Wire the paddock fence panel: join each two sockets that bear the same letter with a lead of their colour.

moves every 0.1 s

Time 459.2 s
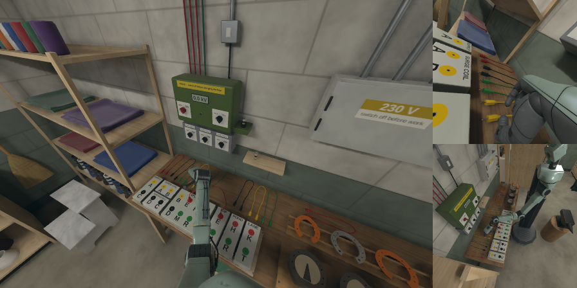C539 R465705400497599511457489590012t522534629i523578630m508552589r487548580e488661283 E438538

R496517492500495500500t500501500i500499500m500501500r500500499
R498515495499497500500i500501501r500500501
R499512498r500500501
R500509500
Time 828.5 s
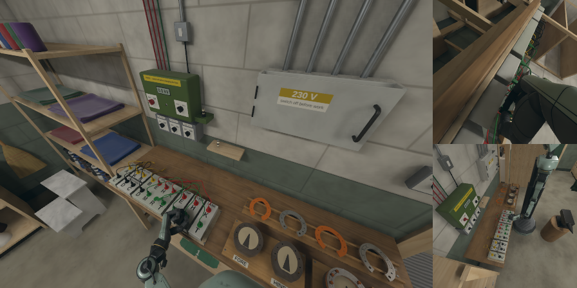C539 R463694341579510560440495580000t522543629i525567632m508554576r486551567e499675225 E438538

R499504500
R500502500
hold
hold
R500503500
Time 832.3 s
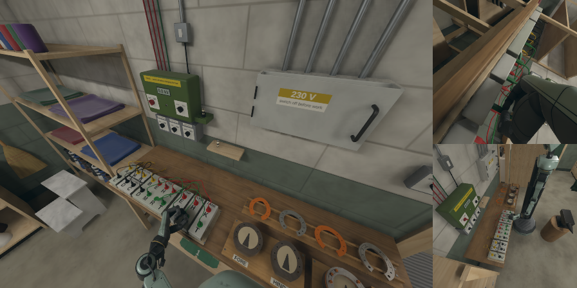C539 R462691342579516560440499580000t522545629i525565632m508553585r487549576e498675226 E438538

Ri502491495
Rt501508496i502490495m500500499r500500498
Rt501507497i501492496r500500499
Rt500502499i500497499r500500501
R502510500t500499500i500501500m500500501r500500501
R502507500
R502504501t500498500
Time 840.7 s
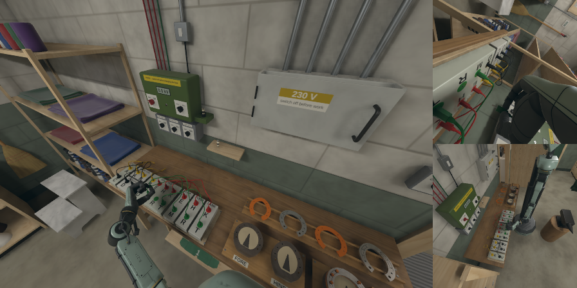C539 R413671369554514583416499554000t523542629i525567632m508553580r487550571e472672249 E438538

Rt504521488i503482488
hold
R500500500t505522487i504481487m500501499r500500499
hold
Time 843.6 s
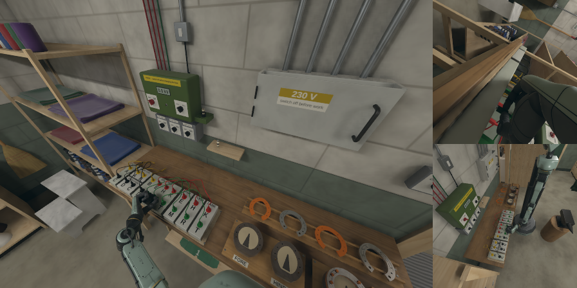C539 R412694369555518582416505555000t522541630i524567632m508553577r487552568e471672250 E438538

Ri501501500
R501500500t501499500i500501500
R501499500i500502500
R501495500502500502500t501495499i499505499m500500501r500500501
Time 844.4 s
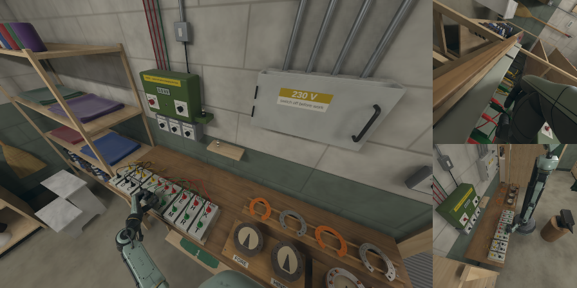C539 R412689368554517583416500555006t523538629i524574631m508552586r487550575e472672249 E438538

Rr500498505
R500500500m500501502
Rm500501502
Ri500498500r500500501
R500501500t499504500i500495500m500500501
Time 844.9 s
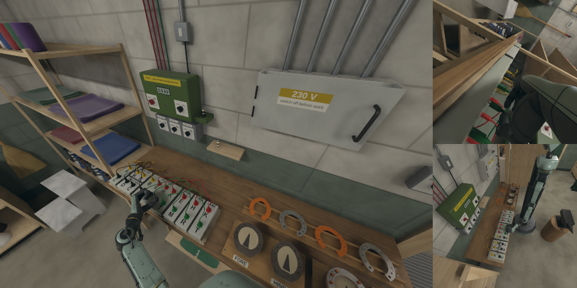C539 R412689368554517582416500555004t523540629i524573631m508553589r487548579e472672249 E438538

R500502500
Rt500504500i501495500
R500502500t500503500i501495500
R500505500t500503500i501495500
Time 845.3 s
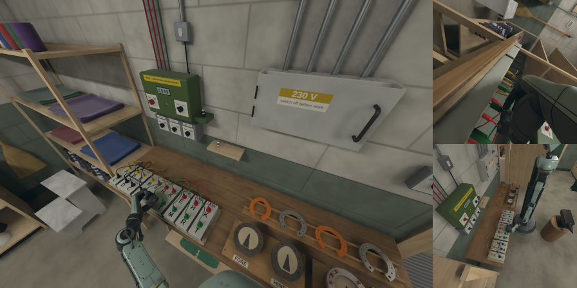C539 R413690368554517582416500555000t522544629i525567631m508552589r487548580e472672249 E438538

R500507500t500504500i500495500
R500510500t500499499i500499499
R501513500t502509494i502490493m500500498r500500498
R501517500t503514491i504485489m500500496r500500496
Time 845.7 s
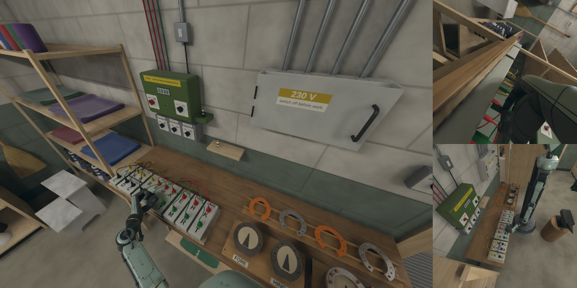C539 R412690369554516583416499555000t522546628i525566632m508552589r487548579e471672250 E438538

R501519499t502513493i503485491
R501519499m500500496r500500496
Rt502514493i503484490m500500496
Rm500500496r500501497
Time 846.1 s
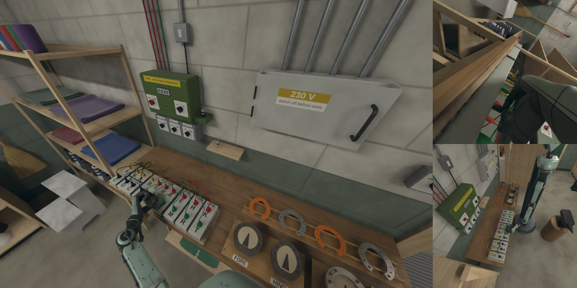C538 R411691369554516583416498555000t522546628i525566632m508553584r487548574e471672250 E438538

R501516501t502515492i503483489m500500497
Rt502511494i502487492m500500499
R501515501t500504498i500495497m500500501r500500501
R501514501t500499500i500501500r500499501
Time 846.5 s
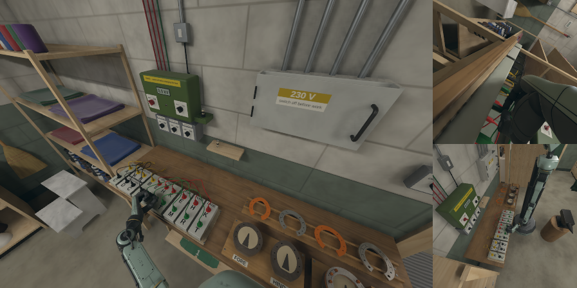C539 R411691369554516583416498555000t522546628i525566632m508553582r487549573e471672250 E438538

R501511501r500499501
R501508501t501498500i501502500m500500501
R501504501
R501501501t500496500i500505501
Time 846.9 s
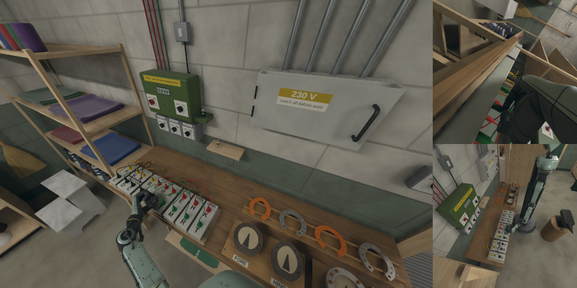C539 R412691369554517583416500555000t523544628i525567631m508553583r487548574e472672249 E438538

R500498500t500493500i499510500m500500502r500500502
R500497500t500490502i498514500m500500504r500500504
R500496499t500488502i498512499m500500505r500500504
R499496498t500488502i498509499m500500504r500500503
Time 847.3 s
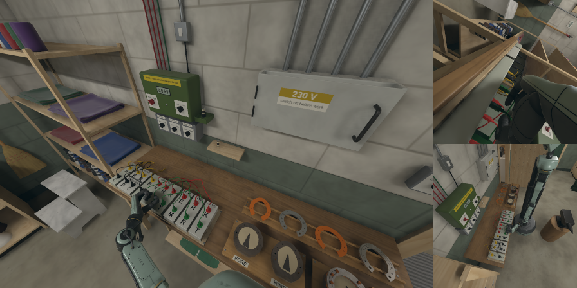C539 R412690368554517582416500555016t522532629i523582631m508552587r487548578e472672249 E438538

R497495495t500491499i499506499r500500502
R495493493t500496499
R493486490m500500501r500500501
R491478487
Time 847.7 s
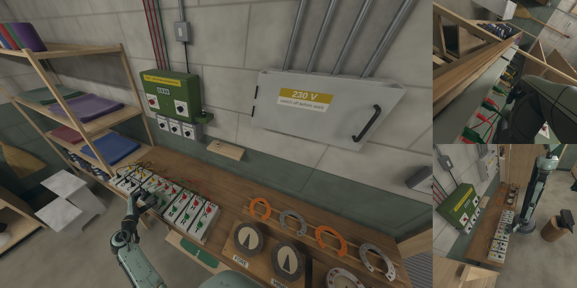C539 R410685364554517583416500555024t522527629i523586630m508552589r487548579e472672248 E438538

R489470486
R487464485
R482462484
R478464482
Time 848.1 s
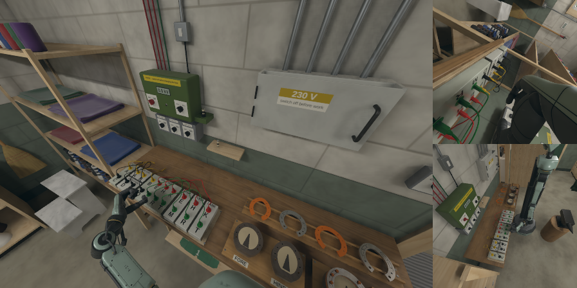C539 R403669357554517583416500554024t522527629i523586630m508552589r487548579e469672247 E438538

R476470482
R477476484
R483483489
R490490493
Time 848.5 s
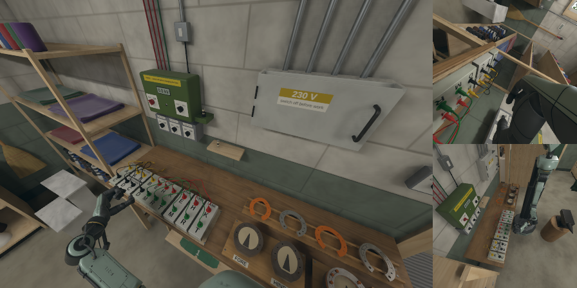C539 R394660351554517583416500555024t522527629i523586630m508552589r487548579e462670248 E438538

R495496497
hold
R500500500
hold
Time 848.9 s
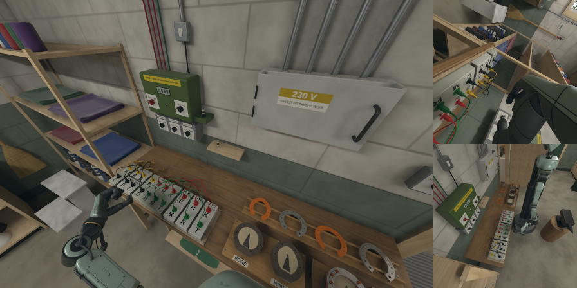C539 R393659350554517582416500555024t522527629i523586630m508552589r487548579e461669248 E438538

hold
hold
hold
hold
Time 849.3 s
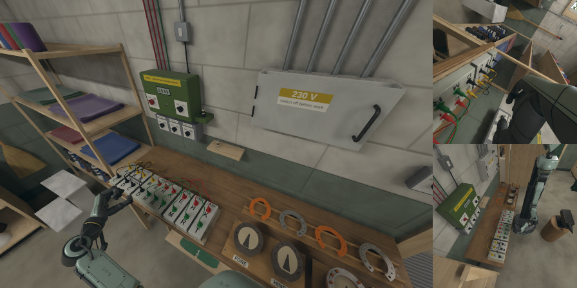C539 R393659350554517582416500555024t522527629i523586630m508552589r487548579e461669248 E438538

done
